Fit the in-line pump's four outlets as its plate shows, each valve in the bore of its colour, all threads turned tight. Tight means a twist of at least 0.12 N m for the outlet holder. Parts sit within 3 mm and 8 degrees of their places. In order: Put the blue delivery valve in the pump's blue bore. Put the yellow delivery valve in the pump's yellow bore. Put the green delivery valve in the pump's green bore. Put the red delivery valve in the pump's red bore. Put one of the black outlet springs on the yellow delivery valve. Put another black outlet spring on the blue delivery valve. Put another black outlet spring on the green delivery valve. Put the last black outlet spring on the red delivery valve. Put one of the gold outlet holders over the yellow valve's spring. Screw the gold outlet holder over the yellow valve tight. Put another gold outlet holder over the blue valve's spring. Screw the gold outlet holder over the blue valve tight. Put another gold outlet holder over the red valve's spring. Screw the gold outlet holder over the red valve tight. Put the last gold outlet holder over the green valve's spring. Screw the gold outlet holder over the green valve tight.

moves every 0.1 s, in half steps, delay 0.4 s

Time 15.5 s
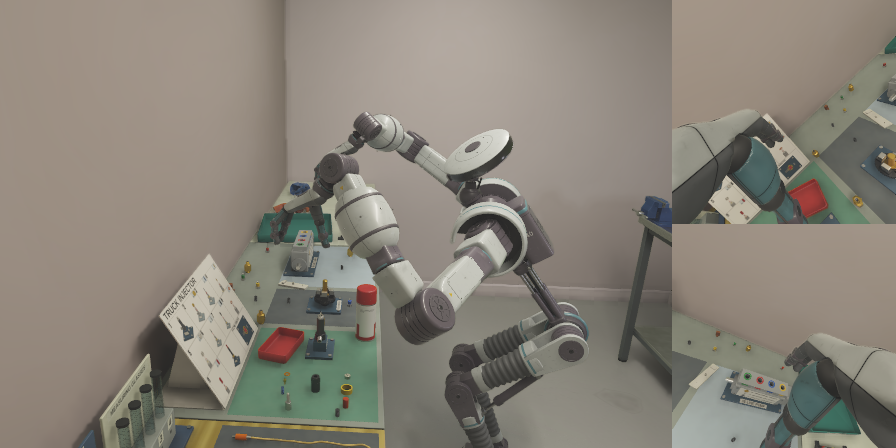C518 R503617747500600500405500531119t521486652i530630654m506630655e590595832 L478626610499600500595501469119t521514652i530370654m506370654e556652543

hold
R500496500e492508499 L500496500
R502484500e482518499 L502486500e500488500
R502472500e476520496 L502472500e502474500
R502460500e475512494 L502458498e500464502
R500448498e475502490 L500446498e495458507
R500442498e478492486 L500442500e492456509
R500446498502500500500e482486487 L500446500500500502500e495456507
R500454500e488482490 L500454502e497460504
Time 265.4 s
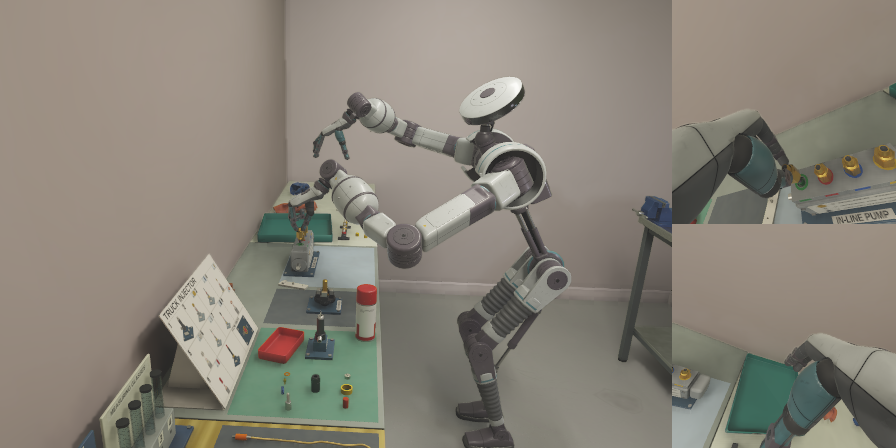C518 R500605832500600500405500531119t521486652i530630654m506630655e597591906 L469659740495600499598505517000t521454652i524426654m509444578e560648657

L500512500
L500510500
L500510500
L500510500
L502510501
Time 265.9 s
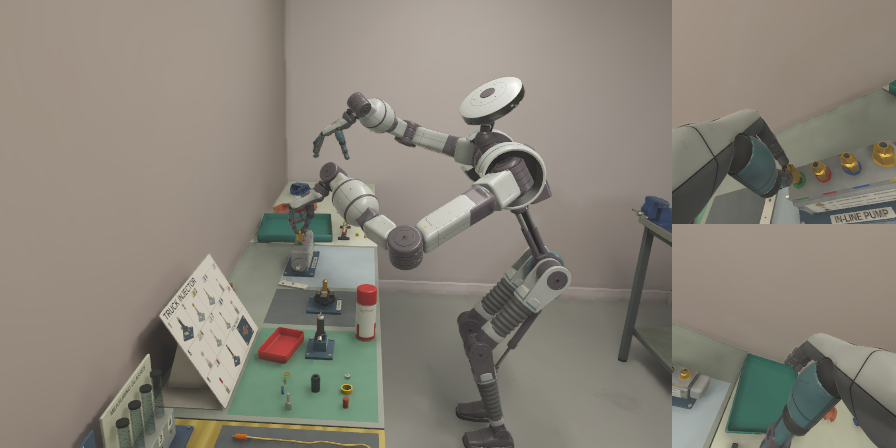C518 R500605832500600500405500531119t521486652i530630654m506630655e597591906 L469661740495600499598505517000t521454652i524426654m509444578e560649657

L500510500
L500506500t503486496
hold
hold
hold
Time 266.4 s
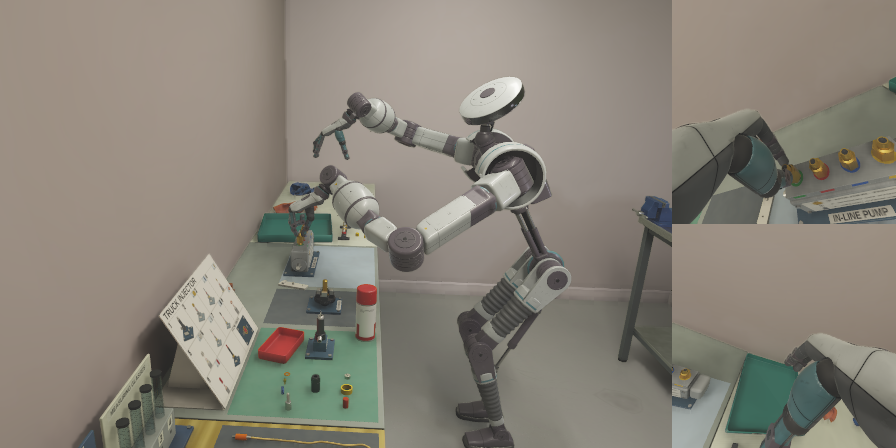C518 R500605832500600500405500531119t521486652i530630654m506630655e597591906 L470664741495600499598505517000t521454653i524427654m509444578e561651657

L499504502501514498500
L497504501502528496500
L497504501502534496500
L497504501502534496500e509488474
L497504501500536496500
L497504501500536496500
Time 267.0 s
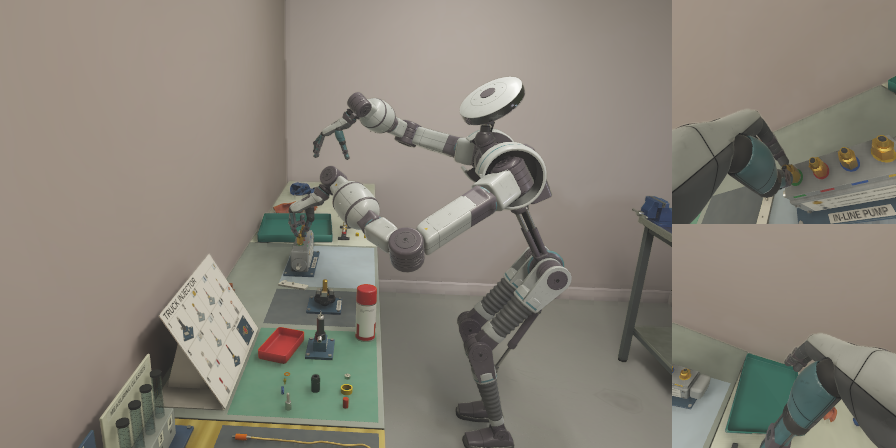C518 R500605832500600500405500531119t521486652i530630654m506630655e597591906 L470664740495600499599505514000t520455653i524427654m509444578e562651656

L497504501502536496500
L497504501502534496500t504485495
L498504504501522498500
hold
hold
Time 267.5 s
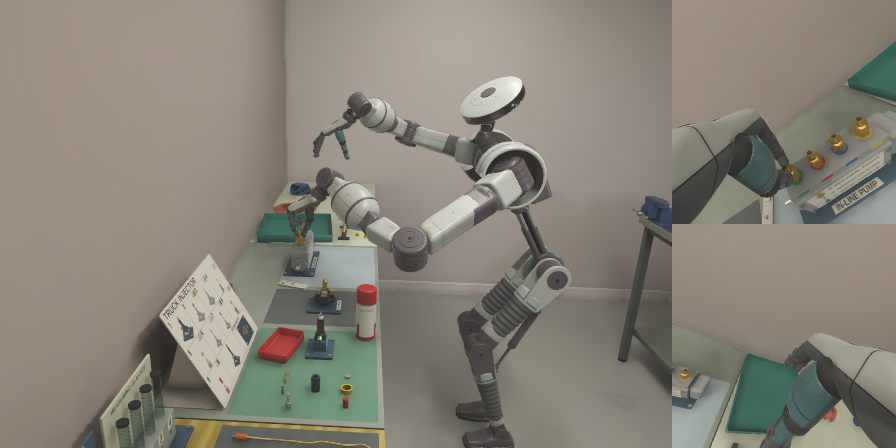C518 R500605832500600500405500531119t521486652i530630654m506630655e597590906 L469664740498600500599502484000t521455653i524427654m509444578e564648650

L499500502500500500500
hold
hold
hold
L500500500
hold
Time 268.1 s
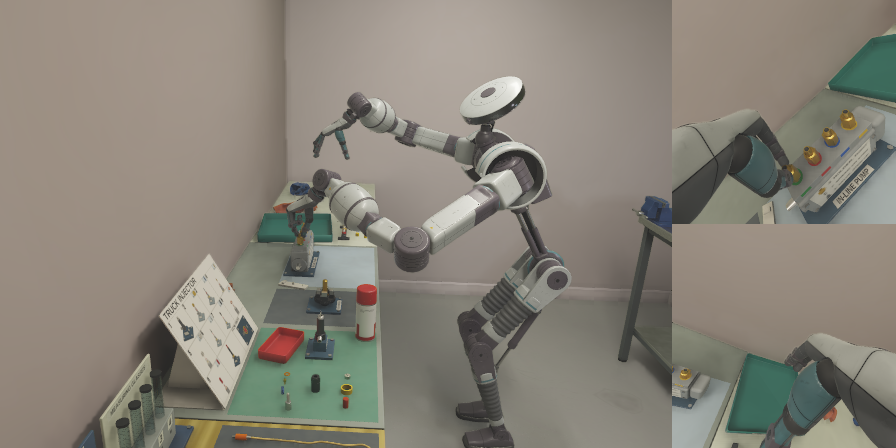C518 R500605832500600500405500531119t521486652i530630654m506630655e597590906 L469664740499600500595501469000t521455653i524428654m509444578e564647648

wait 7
L500500500t502491497i501507498
Lt500499500i500501500
Lt500501500i500499500
hold
Lt500501500i500499500
hold
Lt500504500i499496500
Lt500510500i498489500m500501506
Lt500512500i498487500m500501505
Lm500501509
Li500497501m500500508
Lm500500507
L499504497500496500500i500501500m500500503
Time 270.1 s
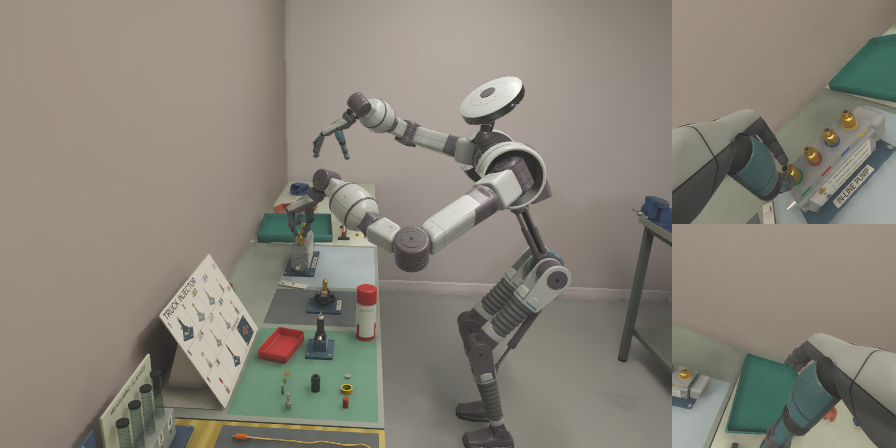C518 R500605832500600500405500531119t521486652i530630654m506630655e597590906 L469664740499600500595501469009t521462653i523421654m509445580e564647648

L500510491501488498500m500500503
L500514485501482498500
L500514480500478500500
L498512480500476500500
L498512480500476500500
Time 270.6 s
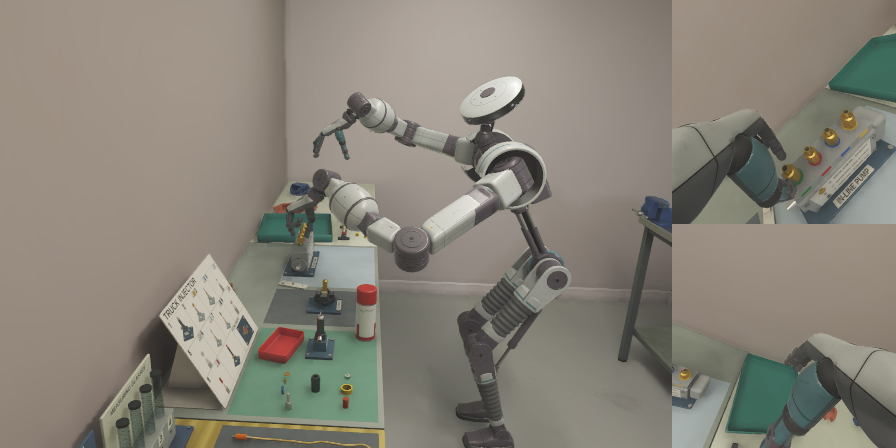C518 R500605832500600500405500531119t521486652i530630654m506630655e597590906 L469664740499600500595501470021t521470653i523412655m509446591e564647648

L506508487500482500500
L524506506
L530500526
L523500547498500499500
L503500554i500501500
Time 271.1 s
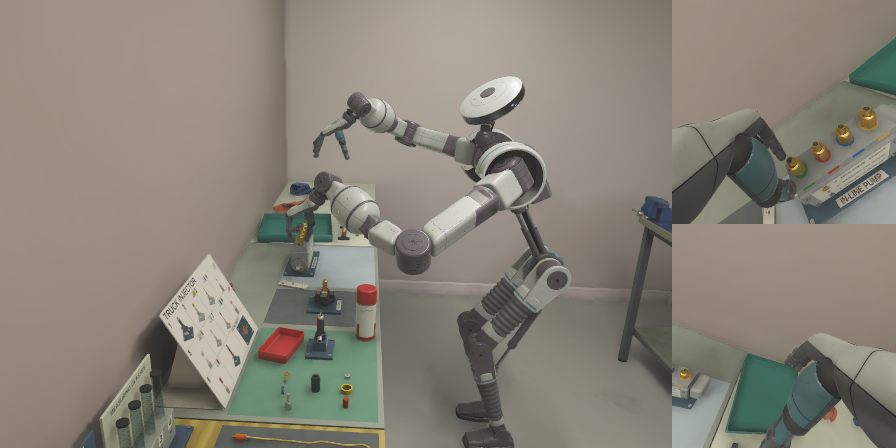C518 R500605832500600500405500531119t521486652i530630654m506630655e597590906 L469668735500600501599500488021t521470653i522413655m509446593e566650648

L485502555i501506500
L469500532i501507499e477490532
L460498502e485486513
L464500471i500501500e499488493
L478502451i500499500e511494474
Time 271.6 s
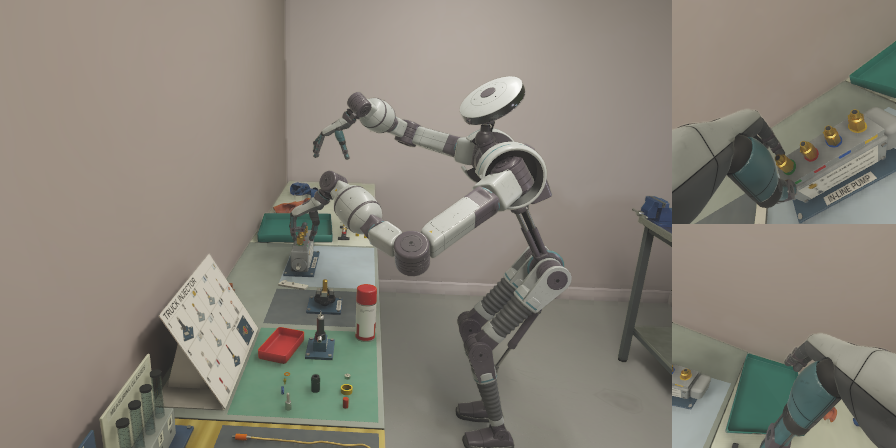C518 R500605832500600501405500531119t521486652i530630654m506630655e597590906 L473668742500600501600500492024t521470653i522408655m509446593e565652652

L497500446
L516502448
L531500470t498495499
L540502498t500499499
L536500527
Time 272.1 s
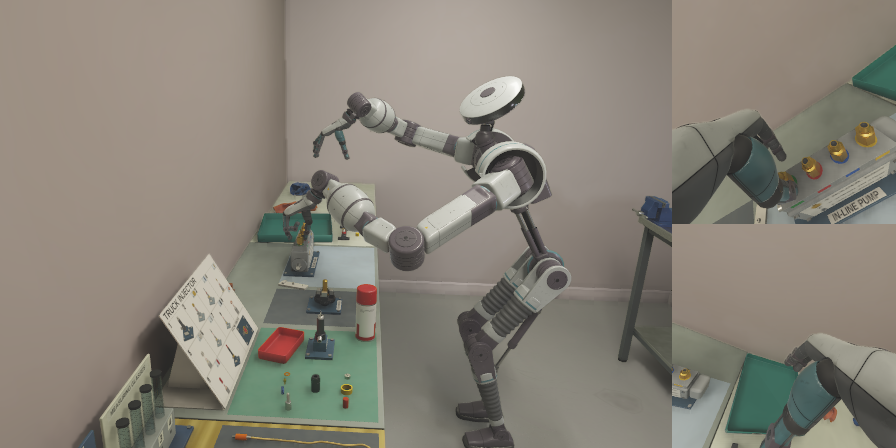C518 R500605832500600500405500531119t521486652i530630654m506630655e597590906 L466668742501600501600499492025t524475654i523414655m509446593e562649655

L522500549t501501500
L502500555
L485502555
L469500530i501507500
L461498500i500502500e485486513
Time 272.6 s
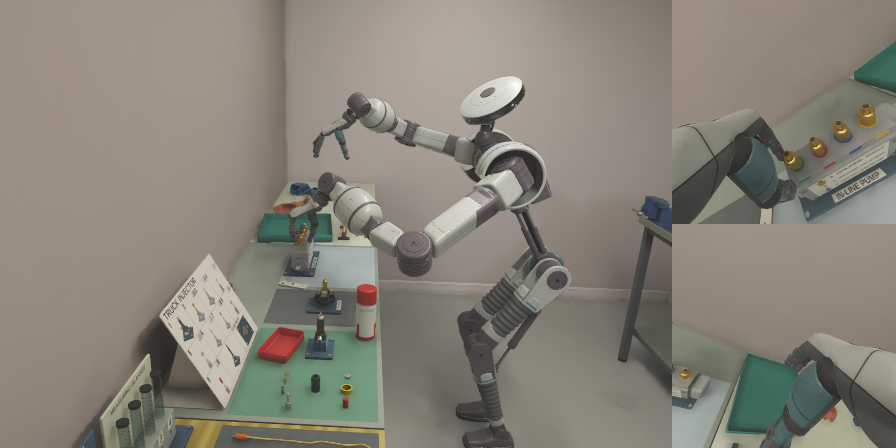C518 R500605832500600500405500531119t521486652i530630654m506630655e597590906 L473669737500600501600500492021t521470653i522413654m509446593e566651648

L464500471
L478500451i500499500
L497500446
L516500448t497496500
L531502470t497495500
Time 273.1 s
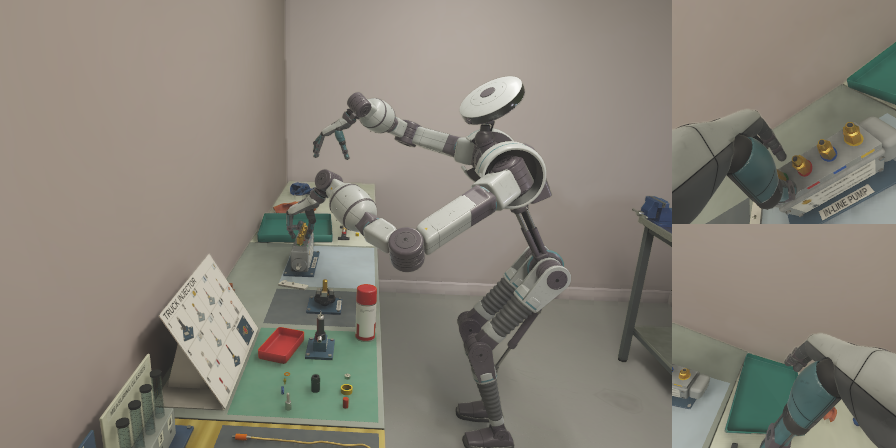C518 R500606833500600500405500531119t521486652i530630654m506630655e597590906 L468668746501600500600499492021t522471653i523414655m509446593e561650657

L539502500t499498500
L536500529t500500499
L522498549t501501500e488502523
L503500554e479498534
L484502552i501506499
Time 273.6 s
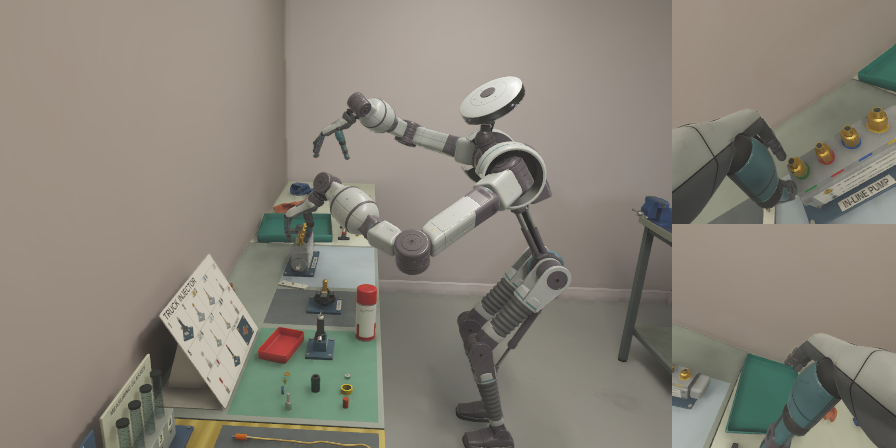C518 R500605832500600500405500531119t521486652i530630654m506630655e597590906 L469669735500600501600500492021t521471653i523413655m509446593e566650648

L469500530i501507499
L460498502i500502500
L466502472
L478502451
L497500446
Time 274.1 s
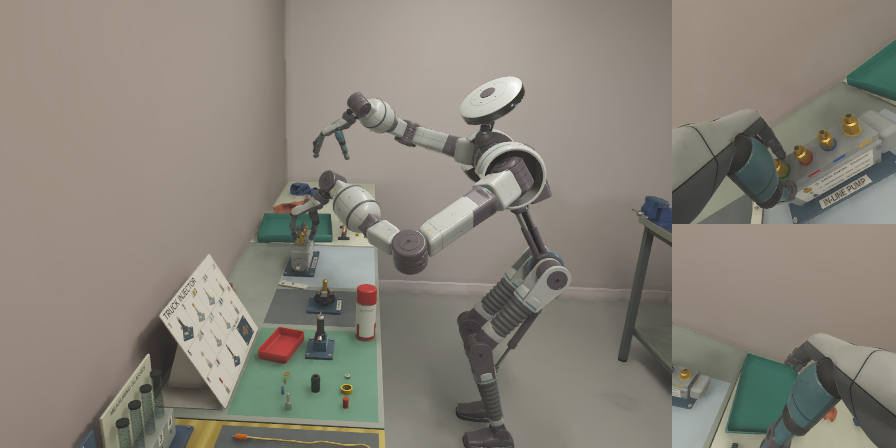C518 R500606832500600500405500531119t521486652i530630654m506630655e597590906 L472669745500600500600500492023t521471653i522412655m509446593e563651654

L516500448t497496499
L531502470t498495499
L539502500t499498500e514502478
L536498529
L523498547t500501500
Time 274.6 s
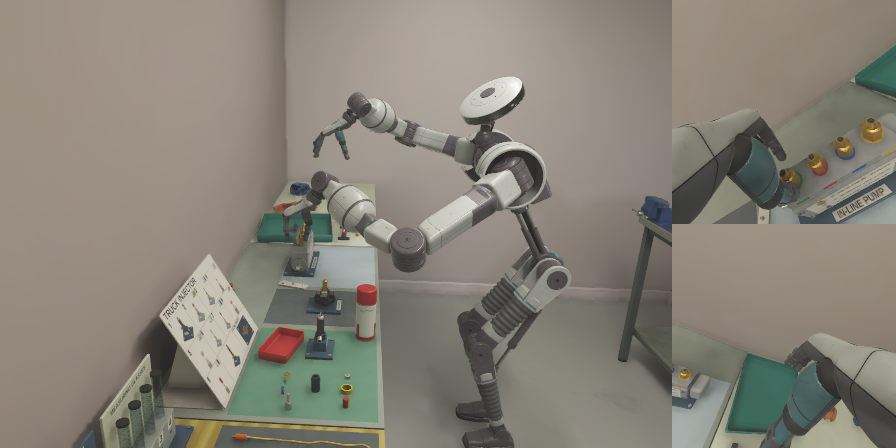C518 R500605832500600500405500531119t521486652i530630654m506630655e597590906 L466669739501600500600499492025t523475654i523413655m509446593e563650653

L503500554
L484502552
L469500530i501507499
L462498503i500502500
L465500474
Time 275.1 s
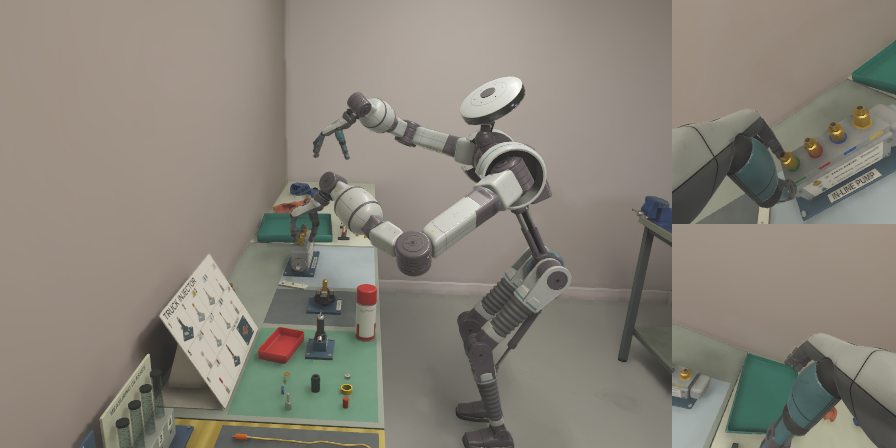C518 R500605832500600500405500531119t521486652i530630654m506630655e597590906 L473669739500600501600500493024t521471653i521407655m509446593e566651649

L477502453i500499500
L495500446
L516502448t498496500e525498452
L531502470t499495500e524500460
L540502498t500498500e516504479
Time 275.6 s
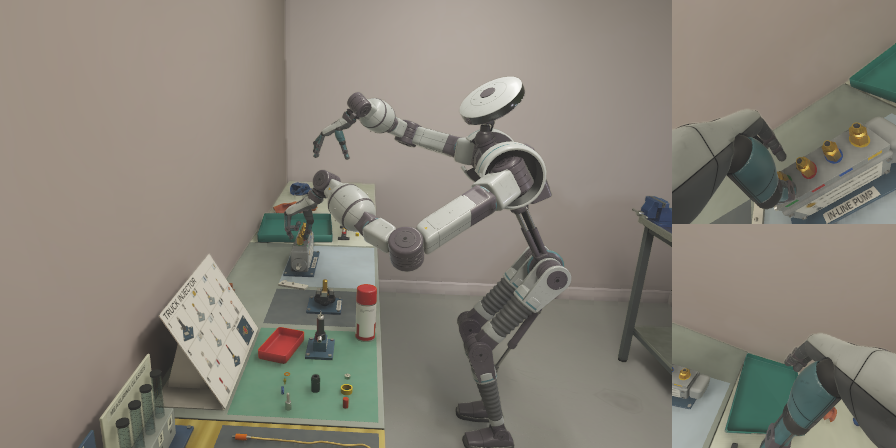C518 R500605832500600500405500531119t521486652i530630654m506630655e597590906 L467669744501600500600499492021t521471653i522414655m509446593e561650656

L536500529e503508503
L522500549e490506524
L502500555t500501500
L484502552i501506500
L470500528i501507499
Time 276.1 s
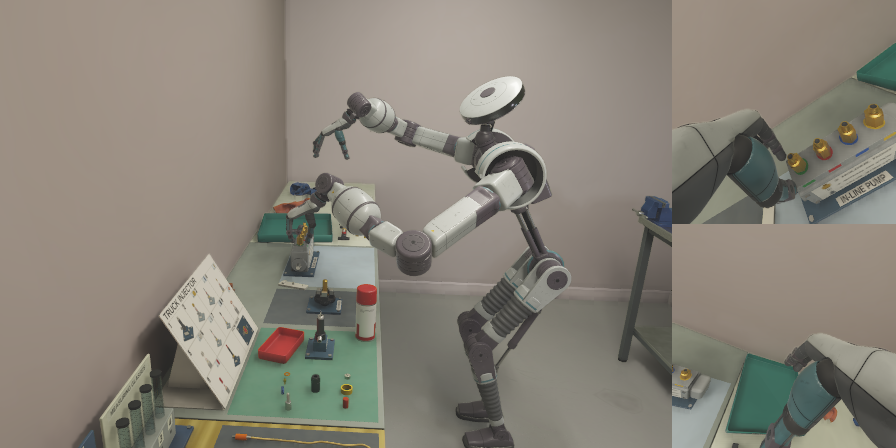C518 R500605832500600500405500531119t521486652i530630654m506630655e597590906 L470669735500600501600500492021t521471654i523413655m509446593e566650648

L461498500i500502500
L464500471
L477500453
L497500446
L515500450t497495499
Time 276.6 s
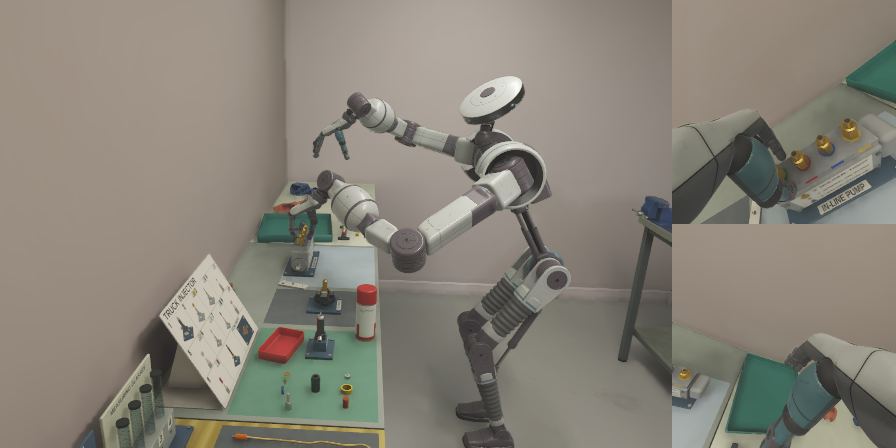C518 R500606832500600500405500531119t521486652i530630654m506630655e597590906 L470669746500600500600500492021t521471653i523413655m509446593e562651656

L524502465
hold
L506500496t501500500
Lt500501500
L500500500
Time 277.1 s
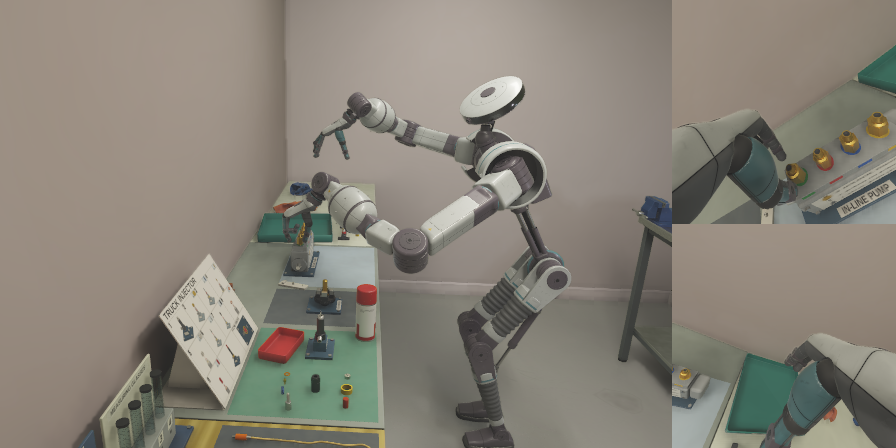C518 R500605832500600500405500531119t521486652i530630654m506630655e597590906 L466669737500600500600500492024t522473654i522413655m509446593e565650651

L502500501
L514500508e499498497
L528500521e500502500
L526500540e494504515
L514500554e484504532
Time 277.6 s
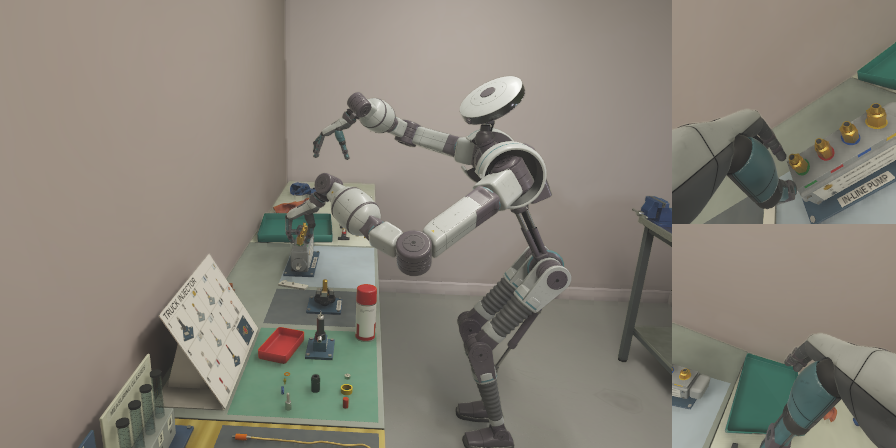C518 R500606832500600500405500531119t521486652i530630654m506630655e597590906 L469669734500600500600500492022t521471653i522413655m509446593e566651648

L493502556500500500500
L477502547i501507499
L464498517
L462500488i500501500
L472500459i500499500
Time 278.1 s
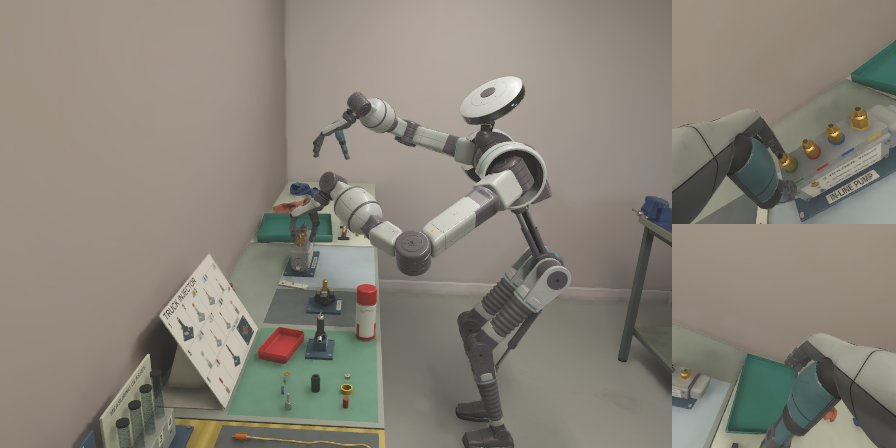C518 R500605832500600501405500531119t521486652i530630654m506630655e597590906 L473669740500600501600500492025t521471653i521407656m509446593e565651650

L486500446
L506500446t499498500
L524500456t498494499
L537502486t499496500
L539500511t500499500e509502489
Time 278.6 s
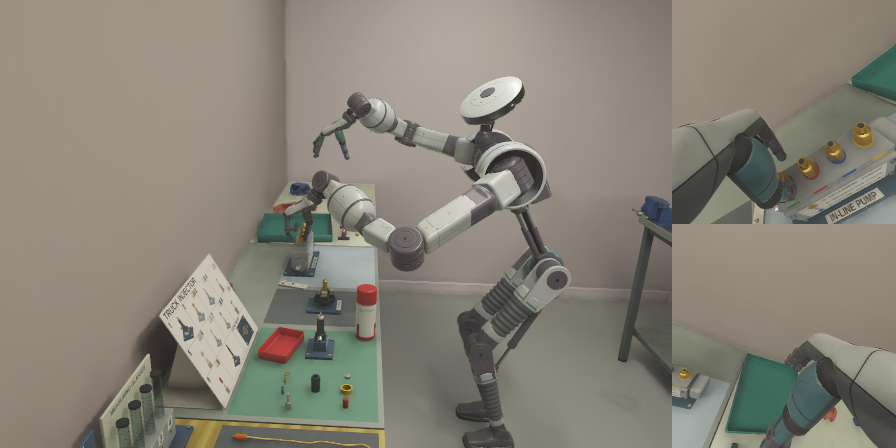C518 R500606832500600500405500531119t521486652i530630654m506630655e597590906 L466669743501600500600499492023t523473653i522413655m509446593e562650656

L529500539e493500512
L514500554
L493502556
L476500544i501507499
L463498514
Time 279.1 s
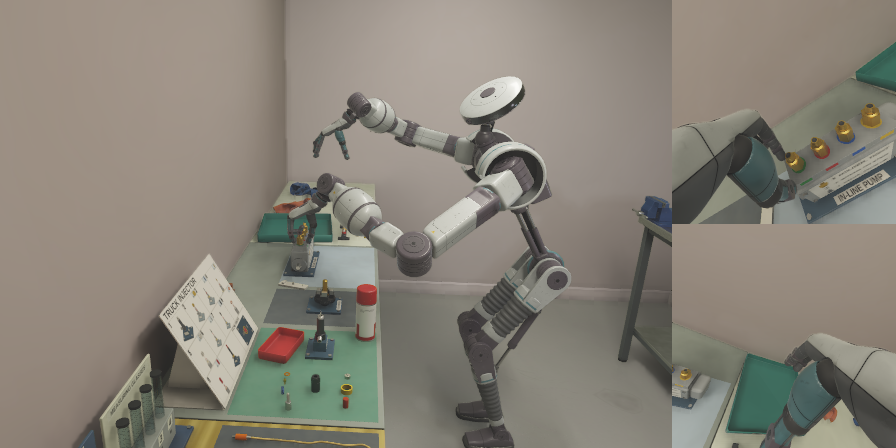C518 R500605832500600500405500531119t521486652i530630654m506630655e597590906 L472669736500600501600500492021t521470653i523413655m509446593e567651648

L462502488i500501500
L471502461
L486500446
L507500444
L522500455t496495499
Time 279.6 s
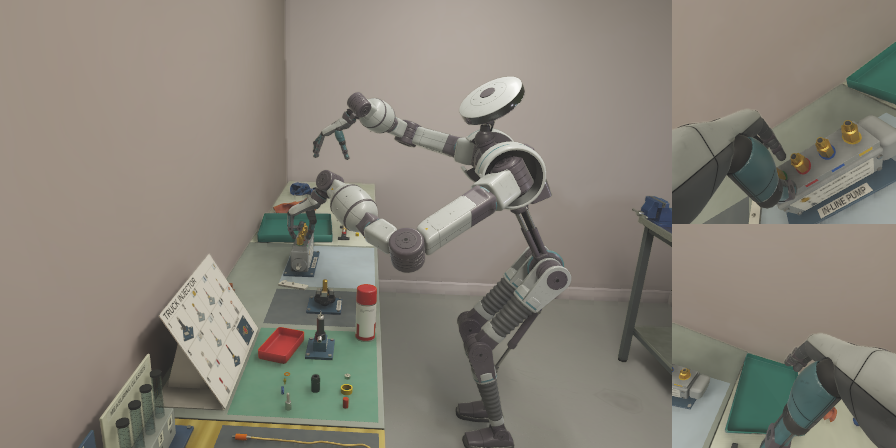C518 R500606832500600500405500531119t521486652i530630654m506630655e597590906 L469669746500600500600500492021t522470653i523413654m509446593e562651656

L537502486t498497499e517500470
L540500513t499499500
L529500539
L514500554
L493500556
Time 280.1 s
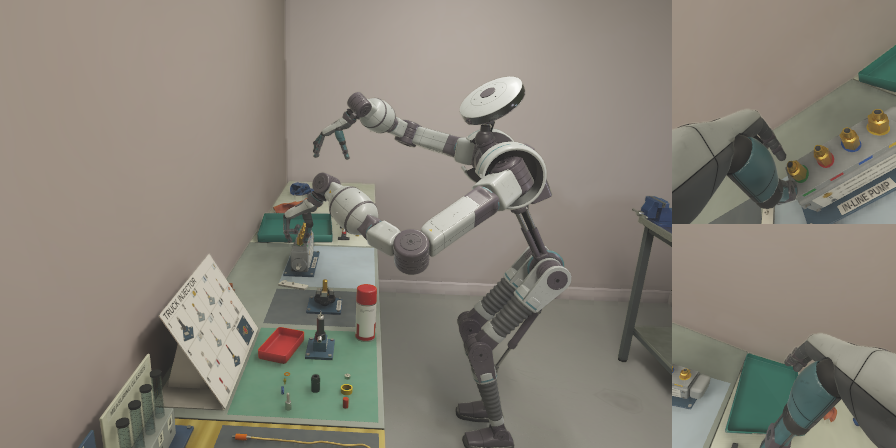C518 R500605832500600500405500531119t521486652i530630654m506630655e597590906 L468669735500600501600500492022t522472653i522413655m509446593e565651649

L476502544i501507499
L463500514
L460500487i500501500
L471500461
L486500446i500499500
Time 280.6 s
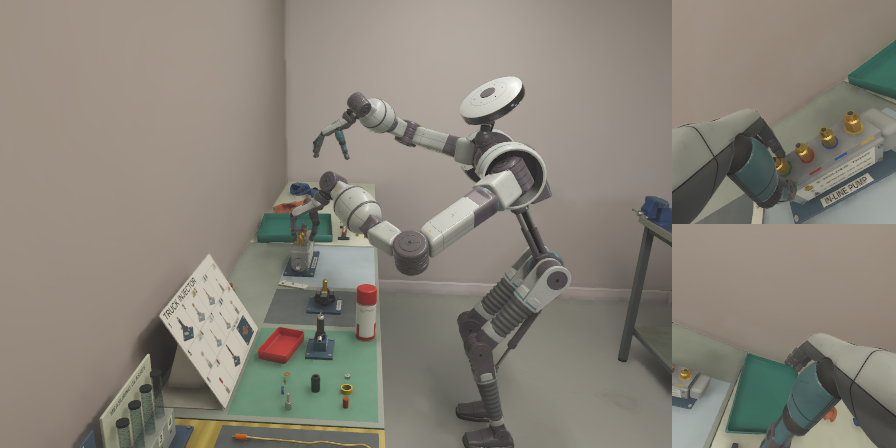C518 R500606832500600500405500531119t521486652i530630654m506630655e597590906 L473669744500600501600500492022t521471653i522410655m509446593e564652653

L509500445e522494455
L524502456t497494499
L537502486
L540502513t500499500
L529498539
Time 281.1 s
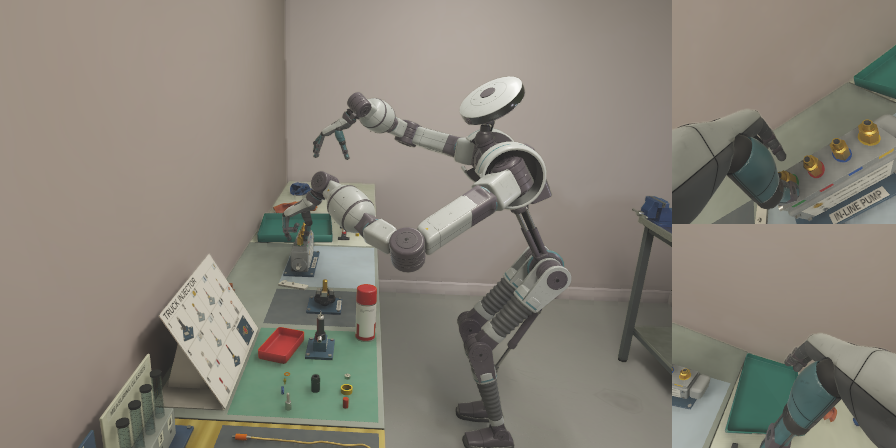C518 R500605832500600500405500531119t521486652i530630654m506630655e597590906 L466669741500600500600500492026t524476654i522413655m509446593e563650654

L514500554
L491502555t500501500i500503500
L476502544i501507500
L463498514
L460498487i500501500
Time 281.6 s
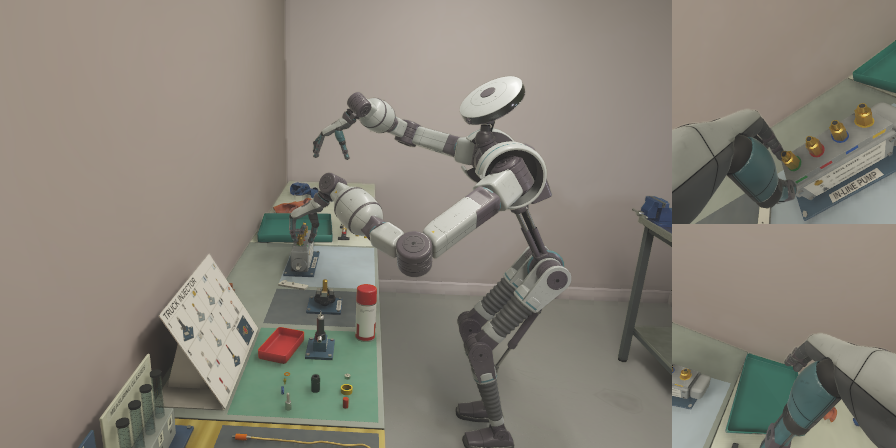C518 R500605832500600500405500531119t521486652i530630654m506630655e597590906 L473669738500600501600501493023t521470653i522410655m509446593e566651649

L471500461e502488481
L486500446e513490464
L509500445t498498500e522496455
L524502456t497494499
L537504486
